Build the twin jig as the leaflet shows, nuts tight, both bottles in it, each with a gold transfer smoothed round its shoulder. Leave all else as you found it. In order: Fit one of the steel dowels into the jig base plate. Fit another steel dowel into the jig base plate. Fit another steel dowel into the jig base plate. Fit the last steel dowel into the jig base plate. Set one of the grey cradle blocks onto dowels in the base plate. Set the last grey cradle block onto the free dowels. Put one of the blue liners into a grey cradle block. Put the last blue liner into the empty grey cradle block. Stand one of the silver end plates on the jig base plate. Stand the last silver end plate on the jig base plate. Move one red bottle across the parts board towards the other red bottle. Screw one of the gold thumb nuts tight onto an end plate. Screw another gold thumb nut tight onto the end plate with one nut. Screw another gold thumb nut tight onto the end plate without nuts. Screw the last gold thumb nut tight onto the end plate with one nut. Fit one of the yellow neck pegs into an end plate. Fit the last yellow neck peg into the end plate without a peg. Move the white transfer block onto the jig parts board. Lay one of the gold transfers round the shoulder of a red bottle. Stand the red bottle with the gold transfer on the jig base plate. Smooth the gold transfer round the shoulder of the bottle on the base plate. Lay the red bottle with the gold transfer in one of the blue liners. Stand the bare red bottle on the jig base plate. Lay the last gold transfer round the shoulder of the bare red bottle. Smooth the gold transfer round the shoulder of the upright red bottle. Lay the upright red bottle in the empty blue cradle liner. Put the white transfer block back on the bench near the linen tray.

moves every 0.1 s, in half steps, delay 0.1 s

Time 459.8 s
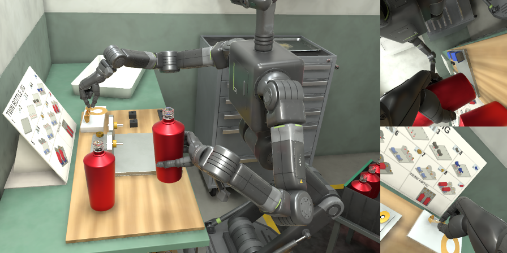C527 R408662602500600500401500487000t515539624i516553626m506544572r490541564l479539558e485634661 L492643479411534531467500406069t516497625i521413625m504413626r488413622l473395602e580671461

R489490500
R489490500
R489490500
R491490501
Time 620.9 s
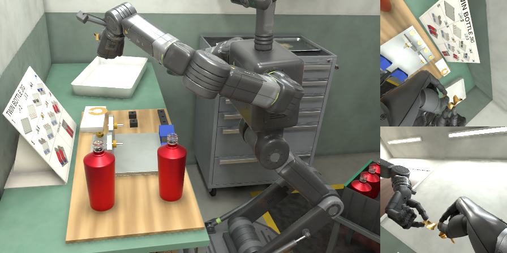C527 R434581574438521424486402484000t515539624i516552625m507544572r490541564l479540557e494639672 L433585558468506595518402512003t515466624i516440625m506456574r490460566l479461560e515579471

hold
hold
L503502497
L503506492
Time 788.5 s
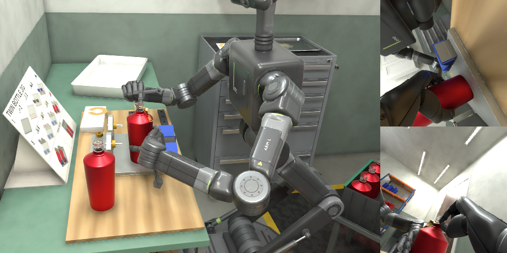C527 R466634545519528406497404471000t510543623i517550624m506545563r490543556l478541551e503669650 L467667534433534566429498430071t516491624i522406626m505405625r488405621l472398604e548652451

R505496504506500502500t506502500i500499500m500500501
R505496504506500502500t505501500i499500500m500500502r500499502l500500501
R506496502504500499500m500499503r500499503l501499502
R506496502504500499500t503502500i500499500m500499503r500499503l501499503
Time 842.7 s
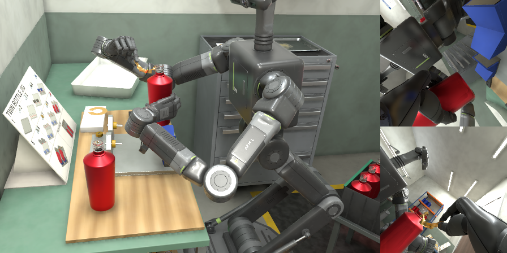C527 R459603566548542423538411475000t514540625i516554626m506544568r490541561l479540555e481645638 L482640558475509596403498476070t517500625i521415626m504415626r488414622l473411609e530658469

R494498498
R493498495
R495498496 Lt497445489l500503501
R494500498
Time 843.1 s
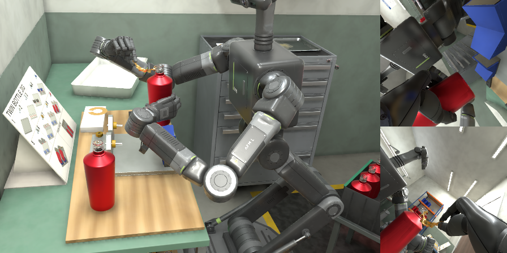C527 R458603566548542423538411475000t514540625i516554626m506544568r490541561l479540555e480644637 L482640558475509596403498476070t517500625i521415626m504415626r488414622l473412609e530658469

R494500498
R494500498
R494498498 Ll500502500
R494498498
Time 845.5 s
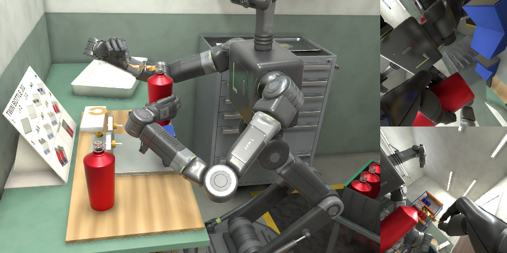C527 R452604564548542423538411475000t514540625i516554626m506544568r490541561l479540555e478640633 L482640558475509596403498476070t516500625i521415626m504415626r488414622l473413609e530658469

hold
hold
R504490501
R504480499
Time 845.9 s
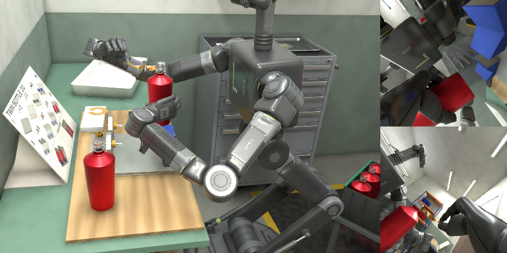C527 R452604564548542423538411475000t514540625i516554626m506544568r490541561l479540555e478640633 L482640558475509596403498476070t516500625i521415626m504415626r488414622l473413609e530658469

R507472498e493482502
R508472496
R507472498
R507472498
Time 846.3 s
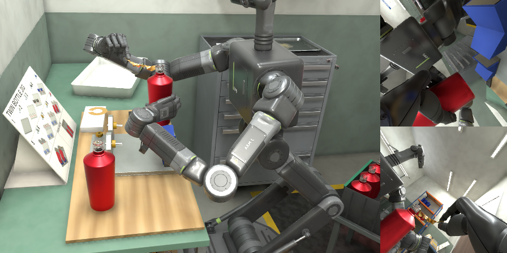C527 R453599563548542423538411475000t514540625i516554626m506544568r490541561l479540555e477637633 L482640558475509596403498476070t516500625i521415626m504415626r488414622l473413609e530658469

R507474498
R507476498
R508476496
R508474496
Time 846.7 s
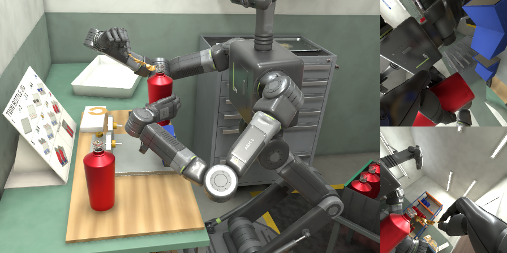C527 R453594563548542423538411475000t514540625i516554626m506544568r490541561l479540555e476635633 L482640558475509596403498476070t516500625i521415626m504415626r488414622l473413609e530658469

R508476496
R507478498
R507480498
R504482499
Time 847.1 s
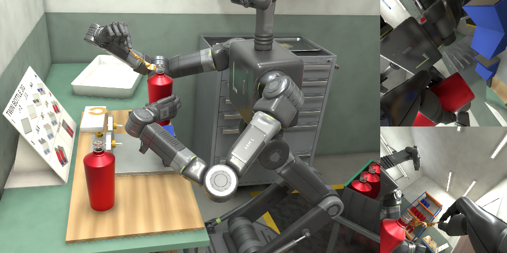C527 R454590562548542423538411475000t514540625i516554626m506544568r490541561l479540555e476633632 L482640558475509596403498476070t516500625i521415626m504415626r488414622l473413609e530658469

R504484499
R503486499
R502488501
R502490501
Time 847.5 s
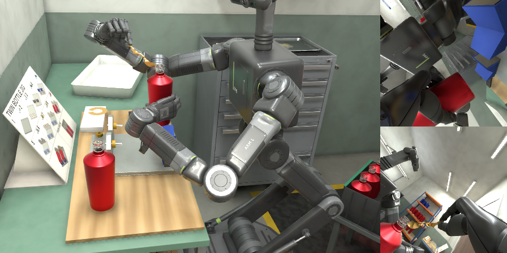C527 R455587562548542423538411475000t514540625i516554626m506544568r490541561l479540555e475632631 L482640558475509596403498476070t516500625i521415626m504415626r488414622l473413609e530658469

R502490501
R500488500
R500488500
R502488501
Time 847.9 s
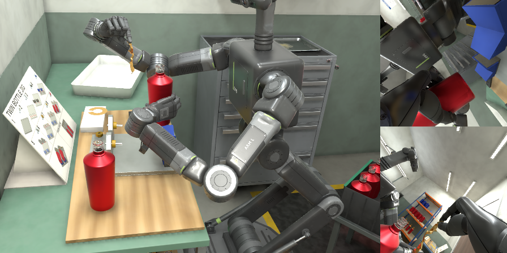C527 R454585562548542423538411475000t514540625i516554626m506544568r490541561l479540555e475630631 L482640558475509596403498476070t516500625i521415626m504415626r488414622l473413609e530658469

R502490501
R502490501
R502492501
hold
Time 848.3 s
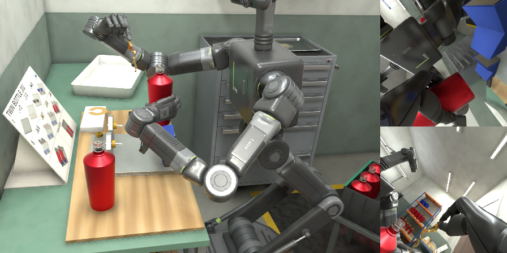C527 R454584562548542423538411475000t514540625i516554626m506544568r490541561l479540555e474629631 L482640558475509596403498476070t516500625i521415626m504415626r488414622l473413609e530658469

hold
hold
hold
hold
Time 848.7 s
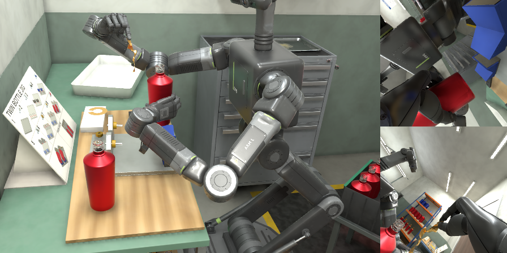C527 R454583562548542423538411475000t514540625i516554626m506544568r490541561l479540555e474629631 L482640558475509596403498476070t516500625i521415626m504415626r488414622l473413609e530658469

hold
hold
hold
hold
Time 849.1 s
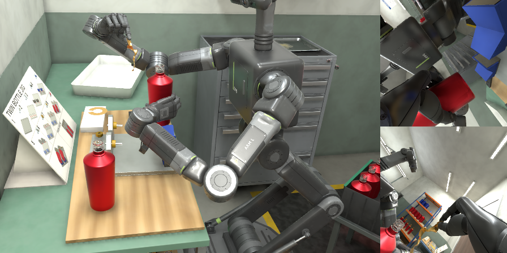C527 R454583562548542423538411475000t514540625i516554626m506544568r490541561l479540555e474629631 L482640558475509596403498476070t516500625i521415626m504415626r488414622l473413609e530658469

hold
hold
Lr500509499l501504501
hold
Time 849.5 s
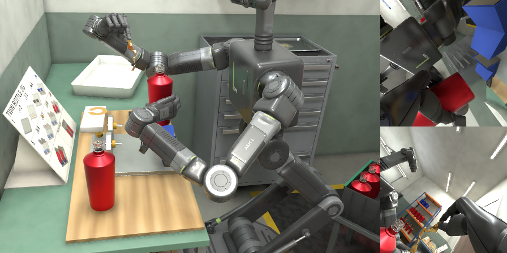C527 R454583562548542423538411475000t514541625i516554626m506544568r490541561l479540555e474629631 L482640558475509596403498476070t516500625i521415626m504415626r488414622l473413609e530658469

hold
hold
hold
hold
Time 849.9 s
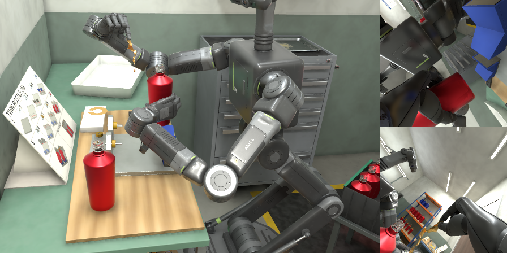C527 R454583562548542423538411475000t514541625i516554626m506544568r490541561l479540555e474629631 L482640558475509596403498476070t516500625i521415626m504415625r488414622l474413609e530658469

hold
hold
hold
hold
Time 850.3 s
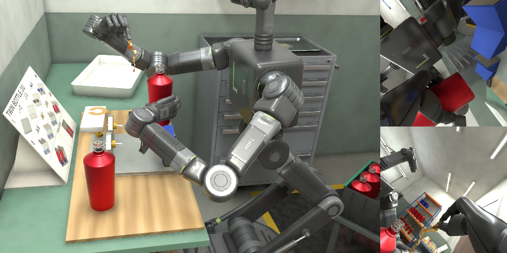C527 R454583562548542423538411475000t514541625i516554626m506544568r490541561l479540555e474629631 L482640558475509596403498476070t516500625i521415626m504415625r488414622l474413609e530658469

hold
hold
Ll499503501
hold
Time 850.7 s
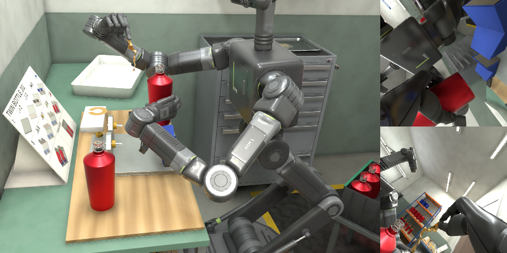C527 R454583562548542423538411475000t514541625i516554626m506544568r490541561l479540555e474629631 L482640558475509596403498476070t516500625i521415626m504415625r488414622l474413609e530658469

hold
hold
hold
hold
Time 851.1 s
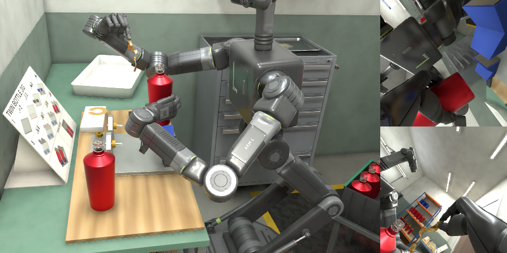C527 R454583562548542423538411475000t514541625i516554626m506544568r490541561l479540555e474629631 L482640558475509596403498476070t516500625i521415626m504415625r487414622l473412609e530658469

hold
hold
hold
hold
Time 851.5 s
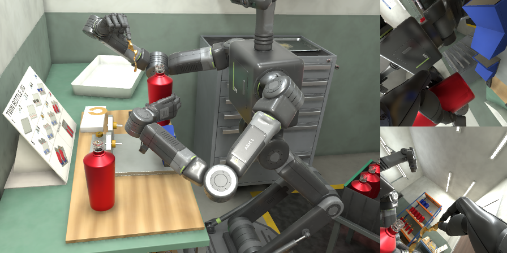C527 R454583562548542423538411475000t514541625i516554626m506544568r490541561l479540555e474629631 L482640558475509596403498476070t516500625i521415626m504415625r487414622l473412609e530658469

hold
hold
hold
hold
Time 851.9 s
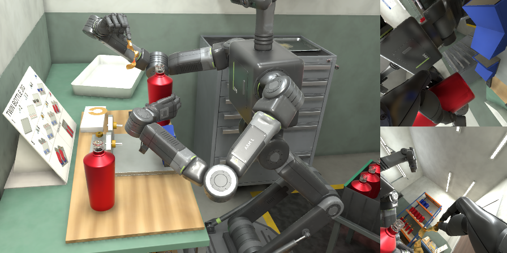C527 R454583562548542423538411475000t514541625i516554626m506544568r490541561l479540555e474629631 L482640558475509596403498476070t516500625i521415626m504415625r487414622l473412609e530658469

hold
hold
hold
hold
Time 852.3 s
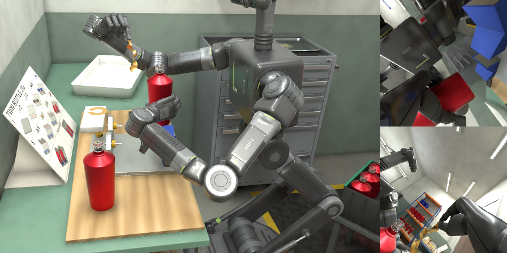C527 R454583562548542423538411475000t514541625i516554626m506544568r490541561l479540555e474629631 L482640558475509596403498476070t516500625i521415626m504415625r487414622l473412609e530658469

hold
hold
hold
hold
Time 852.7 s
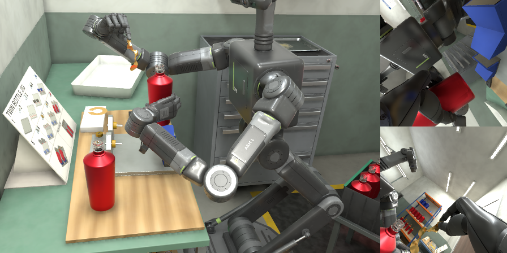C527 R454583562548542423538411475000t514541625i516554626m506544568r490541561l479540555e474629631 L482640558475509596403498476070t516500625i521415626m504415625r487414622l473412609e530658469

hold
hold
hold
hold
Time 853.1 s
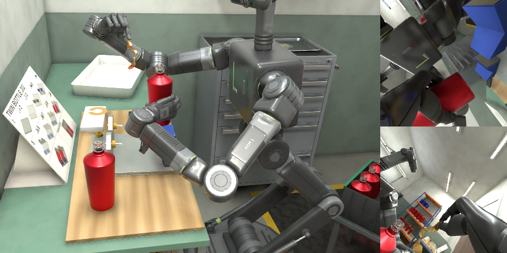C527 R454583562548542423538411475000t514541625i516553626m506544568r490541561l479540555e474629631 L482640558475509596403498476070t516500625i521415626m504415625r487414622l473412609e530658469

hold
hold
Li500531495m501517497l501503501
hold
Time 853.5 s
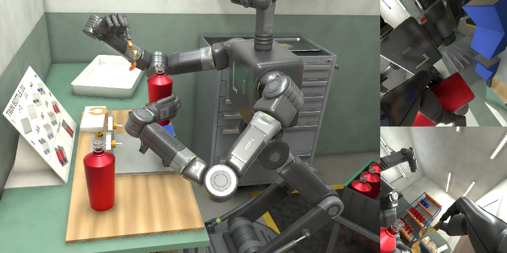C527 R454583562548542423538411475000t514541625i516553626m506544568r490541561l479540555e474629631 L482640558475509596403498476070t516500625i521415626m504415626r487414622l473412609e530658469

hold
hold
Ll500503501
hold
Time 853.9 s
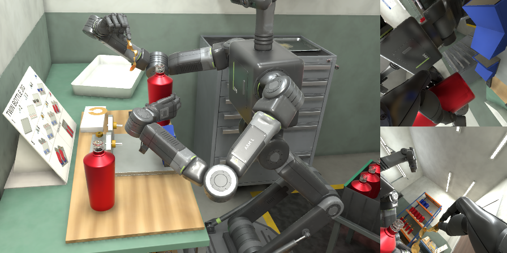C527 R454583562548542423538411475000t514541625i516553626m506544568r490541561l479540555e474629631 L482640558475509596403498476070t516500625i522416626m505415626r488414622l474411609e530658469

hold
hold
hold
hold
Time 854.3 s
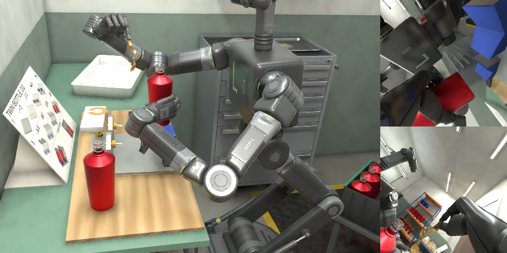C527 R454583562548542423538411475000t514541625i516553626m506544568r490541561l479540555e474629631 L482640558475509596403498476070t516500625i522416626m505415626r488414622l473411609e530658469

hold
hold
hold
hold
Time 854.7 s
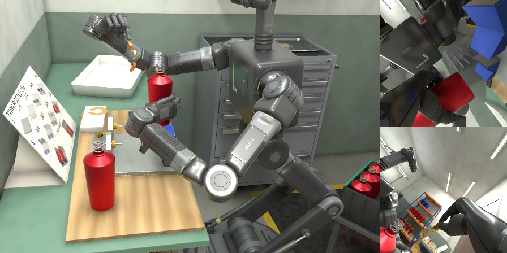C527 R454583562548542423538411475000t514541625i516553626m506544568r490541561l479540555e474629631 L482640558475509596403498476070t516500625i522416626m505415626r488414622l473411609e530658469

hold
Lr501509499l501503501
hold
hold
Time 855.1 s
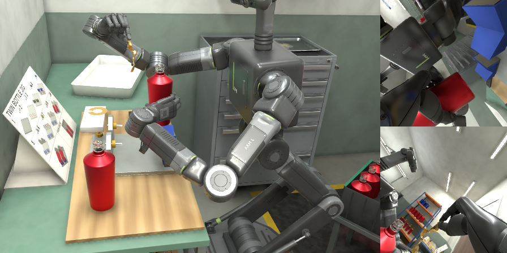C527 R454583562548542423538411475000t514541625i516553626m506544568r490541561l479540555e474629631 L482640558475509596403498476070t516500625i522416626m505415626r488414622l474411609e530658469

hold
hold
hold
hold
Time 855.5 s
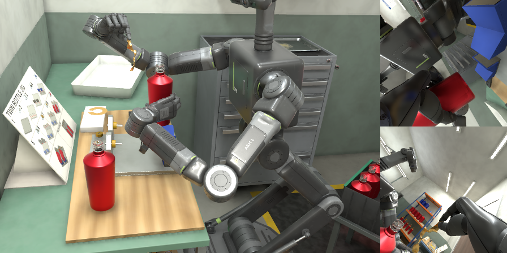C527 R454583562548542423538411475000t514541625i516553626m506544568r490541561l479540555e474629631 L482640558475509596403498476070t516500625i522416626m505415626r489414622l474411609e530658469

hold
hold
R502498490504500501500 L503498499500498500500
R502502477506500502500 L499500496500496500500
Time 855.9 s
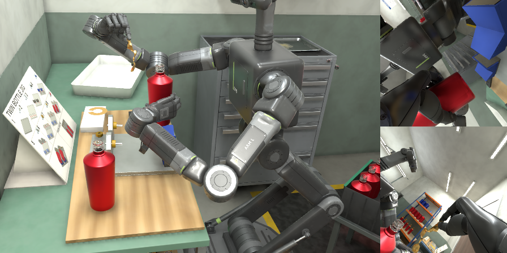C527 R454583562548542423538411475000t514541625i516553626m506544568r490541561l479540555e474628630 L482640558475509596403498475070t516500625i522416626m505415626r489414622l474411609e530658469

R503504463508502503500e496486488 L498502493500494500500t497445490l501503501
R504506453509504503500 L497504490499492502500
R508506450511506504500 L497506490499490502500
R511506451511506504500 L495506490500490500500
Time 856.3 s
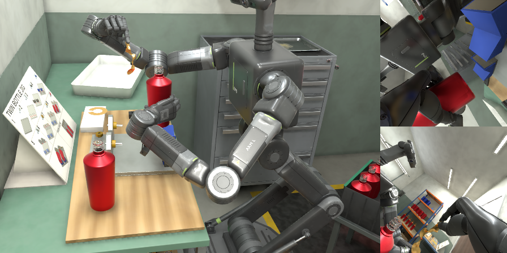C527 R454585554546548425539414468000t514541625i516553626m506544568r490541561l479540555e473626627 L481642557471509595404498471070t516500625i522416626m505415626r489414622l474411609e533659467

R513508454512506502500 L495506490500490500500
R515508454512506502500 L495506492500490500500
R518506457509506503500 L495506492500490500500
R521506459511506504500 L495506490500488500500
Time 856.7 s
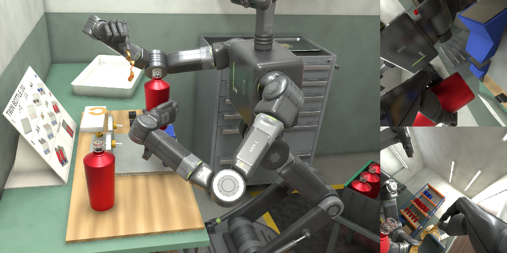C527 R456587544541555428539417459000t514541625i516553626m506544568r490541561l479540555e473625623 L479644555464509593407498463070t516500625i522416626m505415626r489414622l474411609e536660465

R524508462511506504500 L495506490499488502500
R526508463511506504500e499494497 L497508490499490502500t498445490
R529510466512506502500 L495508490500490500500
R530508470512506502500 L495508490500488500500
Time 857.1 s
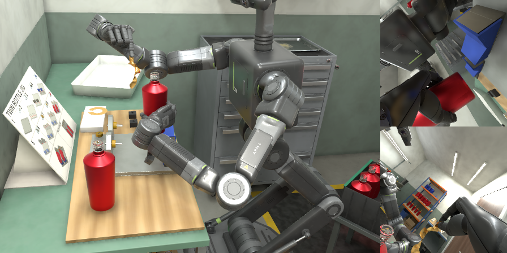C527 R460590535537562431540422451000t514541625i516553626m506544568r490541561l479540555e473624622 L478646552456509589410498456070t516500625i522416626m505415626r489414622l474411609e540661464

R531510473512506502500 L495508490498488499500
R532508476513506505500 L495508492498488499500
R533510480514506503500 L493508489500488500500
R533510484514508503500 L493508489499488502500e517500489
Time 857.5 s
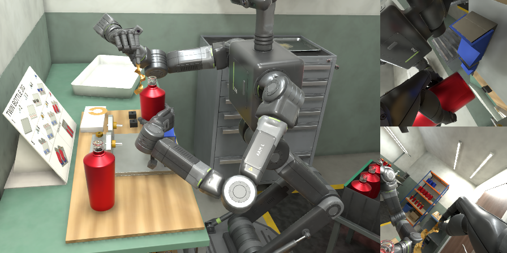C527 R467593529533570436539429442000t514541625i516553626m506544568r490541561l479540555e473623622 L476649549448510585414498448070t516500625i522416626m505415626r489414622l474411609e544662462

R534510489514508503500 L493508489499488502500e517498489
R532508493514508503500 L493510489500486500500e518500492
R531512496514508503500 L493510489500486500500
R530512500514508503500 L493510489500486500500
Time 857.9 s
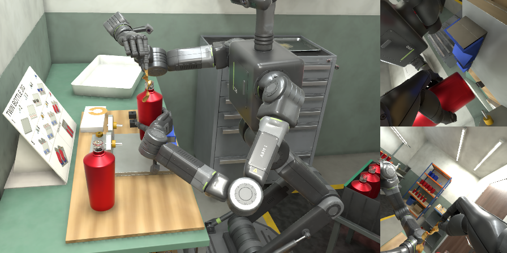C527 R473596527528577442536436432000t514541625i516553626m506544568r490541561l479540555e473622625 L473652546440509580420498440070t516500625i522416626m505415626r489414622l474411609e548662460

R523508502512506502500 L495506492500490500500
R515506505509504503500 L496504494500492500500
R509502505 L497500497
hold
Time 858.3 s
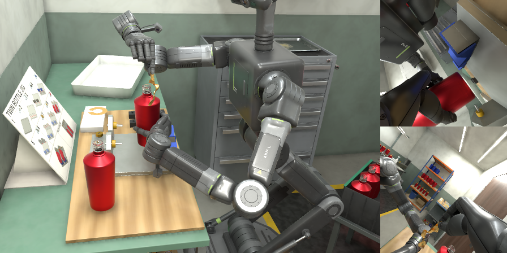C527 R477598527524582448535442426000t514541625i516553626m506544568r490541561l479540555e472620627 L472654544435509575424499435070t516500625i522416626m505415626r489414622l474411609e550663459

R504498501500500500500
Lt499445490i497530494l501503501
hold
hold
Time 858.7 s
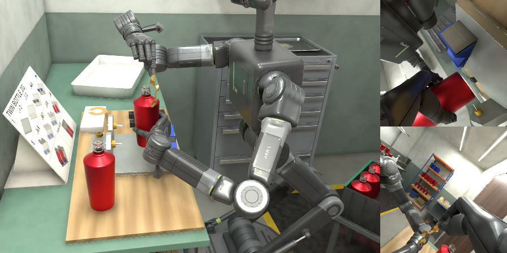C527 R477598527524582448535443426000t514541625i516553626m506544568r490541561l479540555e472620627 L472654544435509575424498435070t517500625i521416626m505415626r488414622l474411609e550663459

L503496503
R502498505
L503496503
hold
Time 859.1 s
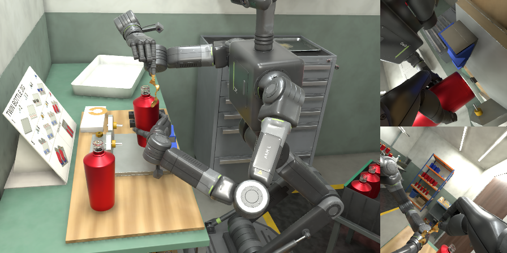C527 R477598527524582448535443426000t514541625i516553626m506544568r490541561l479540555e472620627 L472654544435509575424498435070t518500625i520415626m505415626r488415622l474412609e550663459

hold
hold
R501502503500502500500
R501508503500504500500 Lt496445490
R501514504502506501500
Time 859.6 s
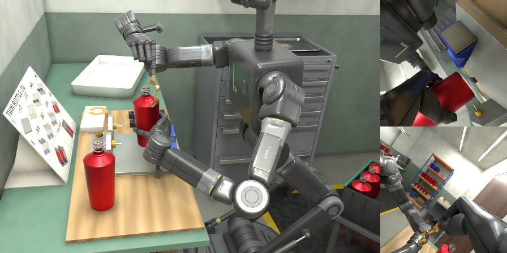C527 R477599527523582448534443425000t514541625i516553626m506544568r490541561l479540555e473621628 L472654544435509575424498435070t517500625i520415626m505415626r488415622l474412609e550663460

R500518506502506501500e502504518
R500520506502506501500
R501522504502506501500
R502522505502506501500
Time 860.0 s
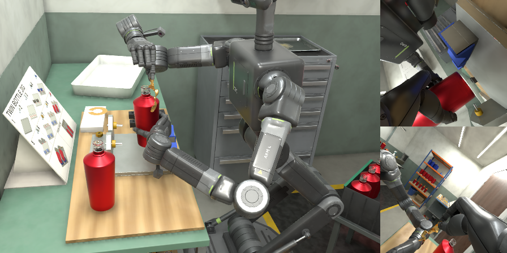C527 R476604528520583448531444423000t514541625i516553626m506544568r490541561l479540555e473622631 L472654544435509575424498435070t517500625i520415626m505415626r488415622l474412609e550663460

R501522504502506501500
R499520504502506501500
R496518505502506501500
R490514505
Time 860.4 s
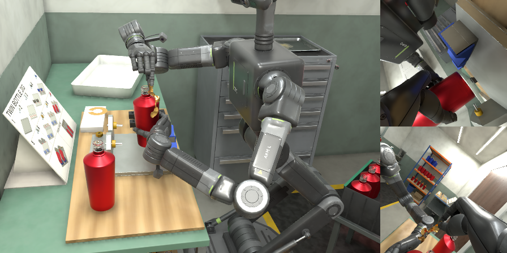C527 R475609529518584448527445421000t514541625i516553626m506544568r490541561l479540555e474624634 L472654544435509575424498435070t517500625i520415626m505415626r488415622l474412609e550663460

R485512505500504500500
R483510506
R483510511499504502500
R483510511 Lt495445489i500530494l500502501
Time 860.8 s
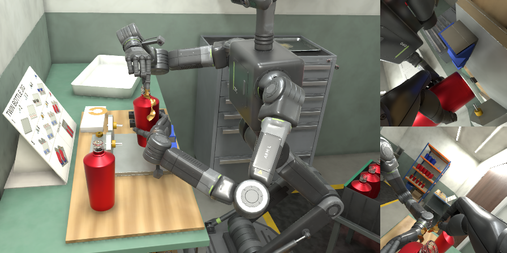C527 R471612530516584448525445420000t514541625i516553626m506544568r490541561l479540555e474626635 L472654544435509575424498435070t517500625i520415626m505415626r488415622l474412609e550663460

R485512512500502500500
R485512512
R485512512
R487512512497498501500
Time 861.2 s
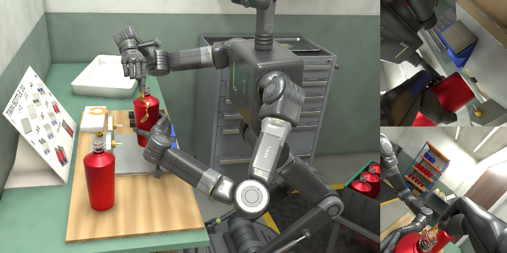C527 R468615532516584448525445420000t514541625i516553626m506544568r490541561l479540555e475628636 L472654544435509575424498435070t517500625i521416626m505415626r488415622l474412609e550663460

R487514512496498499500
R488514515496498499500
R488514515498496499500
R490512516498496499500
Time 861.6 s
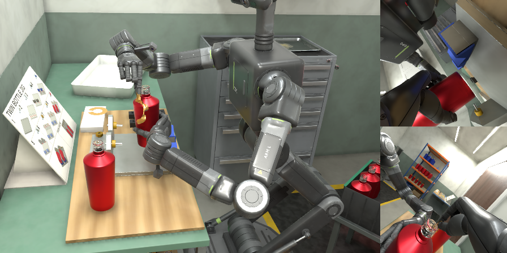C527 R465618534518582446526443422000t514541625i516553626m506544568r490541561l479540555e476631638 L472654544435509575424498435070t517500625i521416626m505415626r488415622l474412609e550663460

R490510516498494499500
R489508517497492501500
R491508520500490500500
R492508521500490500500
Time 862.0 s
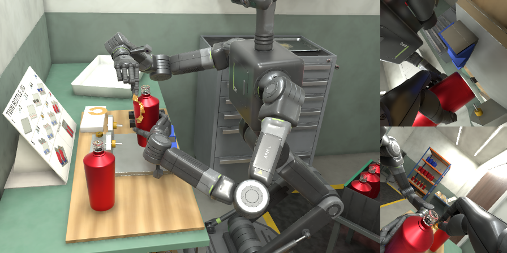C527 R462620538521582446530442424000t514541625i516553626m506544568r490541561l479540555e476633638 L472654544435509575424498435070t517500625i521416626m505415626r488415622l474412609e550663460

R494508521500492500500
R498506518500492500500
R499504515
hold
